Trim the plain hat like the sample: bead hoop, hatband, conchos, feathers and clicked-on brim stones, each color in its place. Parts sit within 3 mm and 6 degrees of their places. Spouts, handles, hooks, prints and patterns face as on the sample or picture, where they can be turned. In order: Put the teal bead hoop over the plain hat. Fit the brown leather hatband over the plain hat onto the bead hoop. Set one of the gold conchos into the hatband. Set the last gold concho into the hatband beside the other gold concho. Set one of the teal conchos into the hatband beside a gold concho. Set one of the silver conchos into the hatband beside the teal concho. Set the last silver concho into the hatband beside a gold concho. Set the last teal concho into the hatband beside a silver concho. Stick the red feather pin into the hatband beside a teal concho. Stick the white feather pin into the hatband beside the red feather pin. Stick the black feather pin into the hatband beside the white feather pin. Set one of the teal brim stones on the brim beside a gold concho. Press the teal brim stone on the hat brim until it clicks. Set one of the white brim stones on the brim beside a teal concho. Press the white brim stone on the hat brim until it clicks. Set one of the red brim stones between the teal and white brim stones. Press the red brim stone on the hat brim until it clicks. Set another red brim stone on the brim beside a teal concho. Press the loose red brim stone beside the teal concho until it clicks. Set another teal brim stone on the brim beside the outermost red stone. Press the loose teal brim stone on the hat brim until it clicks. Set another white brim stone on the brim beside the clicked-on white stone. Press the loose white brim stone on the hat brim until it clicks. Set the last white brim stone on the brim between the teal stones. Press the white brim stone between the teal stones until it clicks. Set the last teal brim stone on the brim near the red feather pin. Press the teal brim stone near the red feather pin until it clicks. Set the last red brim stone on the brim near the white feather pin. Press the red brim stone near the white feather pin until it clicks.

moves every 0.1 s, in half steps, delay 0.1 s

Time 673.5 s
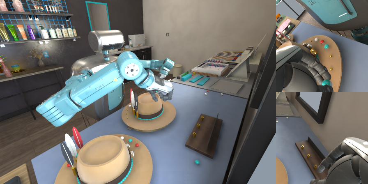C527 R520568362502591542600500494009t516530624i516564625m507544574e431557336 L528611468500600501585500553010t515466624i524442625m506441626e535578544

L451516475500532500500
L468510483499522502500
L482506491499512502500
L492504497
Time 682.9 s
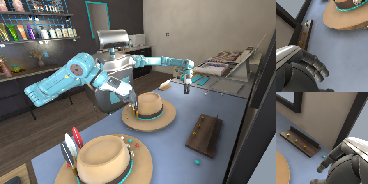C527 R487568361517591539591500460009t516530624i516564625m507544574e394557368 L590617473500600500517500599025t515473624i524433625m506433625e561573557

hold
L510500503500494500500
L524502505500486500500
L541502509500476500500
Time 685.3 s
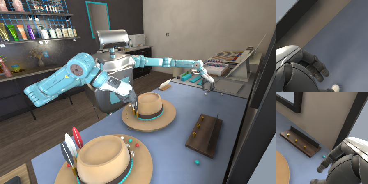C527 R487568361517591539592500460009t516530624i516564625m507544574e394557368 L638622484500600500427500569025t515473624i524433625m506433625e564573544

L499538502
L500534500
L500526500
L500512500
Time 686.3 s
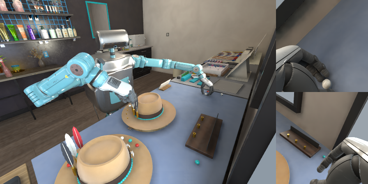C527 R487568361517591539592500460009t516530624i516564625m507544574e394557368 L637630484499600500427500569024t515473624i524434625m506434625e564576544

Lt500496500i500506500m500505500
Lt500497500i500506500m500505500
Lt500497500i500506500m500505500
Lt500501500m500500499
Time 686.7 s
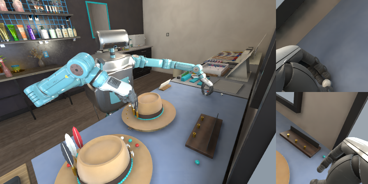C527 R487568361517591539592500460009t516530624i516564625m507544574e394557368 L637630484499600500427500569013t515468624i524441626m506440626e564576544

Lt500495499i499502499m500502499
Lt501489497i499503498m500504498
Lt501487496i499504498m500505498
Lt501491497i499504498m499504498
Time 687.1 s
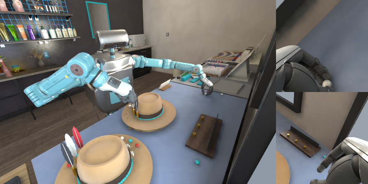C527 R487568361517591539592500460009t516530624i516564625m507544574e394557368 L637630484499600500427500569011t515468624i524442626m507441625e564576544

hold
L500498500
L500484500
L496464499501502498500
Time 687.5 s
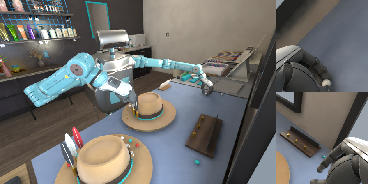C527 R487568361517591539592500460009t516530624i516564625m507544574e394557368 L637630484499600500427500569010t515467624i524442625m506441625e564576544

L479444491501508498500i499505499
L460430480501512498500t501491498
L437422470503520500500m500505498
L421418462504526498500t500490497
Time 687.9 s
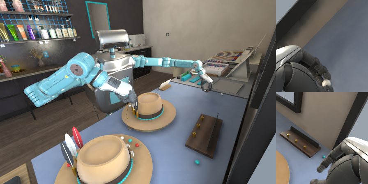C527 R487568361517591539592500460009t516530624i516564625m507544574e394557368 L633619482501600501431500572010t515467624i524442625m506441625e563572548

L412416461504528498500t501489497i499506498
L410416459506528499500
L410414457506528499500e502468497
L408414455504528498500m500506498
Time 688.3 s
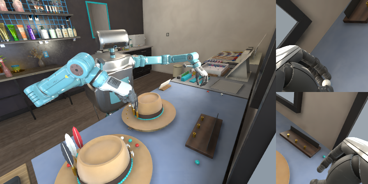C527 R487568361517591539592500460009t516530624i516564625m507544574e394557368 L616601474503600504446499584010t515467624i524442626m506441625e563567552

L409414458504528498500
L407418457504530498500
L404422457504530498500
L399428458503532500500
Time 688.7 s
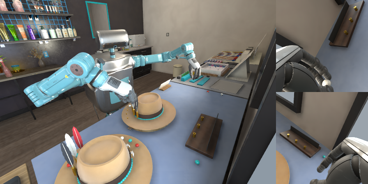C527 R487568361517591539592500460009t516530624i516564625m507544574e394557368 L596583465507600506465497594010t516467624i524442626m506441625e564561548

L393438459500534500500
L390448459500536500500e505474461
L386460458500536500500e503472460
L380470459502536501500
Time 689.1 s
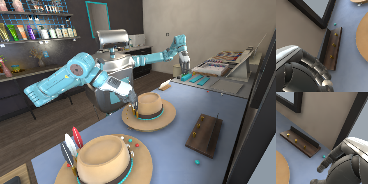C527 R487568361517591539592500460009t516530624i516564625m507544574e394557368 L574570457509599505489496599010t516467624i524442626m506441625e565556540

L378482462500536503500
L378490462499538504500
L378496462499538504500
L377500464499538504500
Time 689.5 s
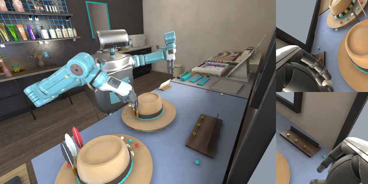C527 R487568361517591539592500460009t516530624i516564625m507544574e394557368 L548565448510599503516496599010t516467624i524442626m506441625e566553530

L377500464499538504500t500489496
L377500464499538504500e487488428
L377500464499538504500
L377500464499538504500
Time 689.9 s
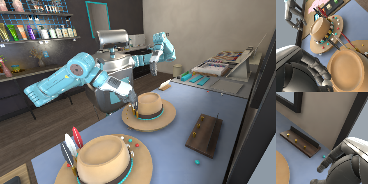C527 R487568361517591539592500460009t516530624i516564625m507544574e394557368 L521565441508600500543497590010t515467624i524442626m506441625e564551514

L377500464501538506500
L376502461502538504500
L378506462500538503500
L378514465499538504500e443498414
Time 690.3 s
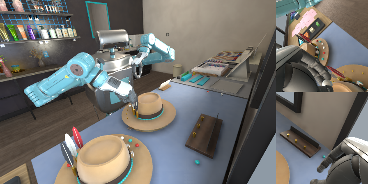C527 R487568361517591539592500460009t516530624i516564625m507544574e394557368 L494565433505600499566497575010t515466624i524442626m506441625e556548494

L390540469501534506500e447514427
L407568474502530504500
L444598485502518504500
L480618497
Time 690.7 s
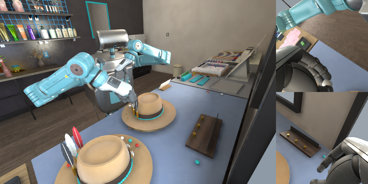C527 R487568361517591539592500460009t516530624i516564625m507544574e394557368 L471573426502600499583498555010t515466624i524442626m506441625e544551478

L510626507500498503500
L526622512499492502500
L530608513499490502500
L527590511500492503500e523550535
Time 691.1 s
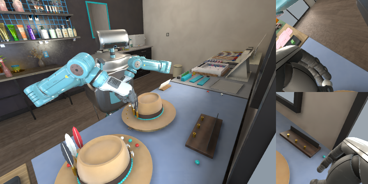C527 R487568361517591539592500460009t516530624i516564625m507544574e394557368 L470599427501600500584499555010t515466624i524442626m506441625e547568480

L520566507502494501500
L514542505500496500500
L506520502
L502506501
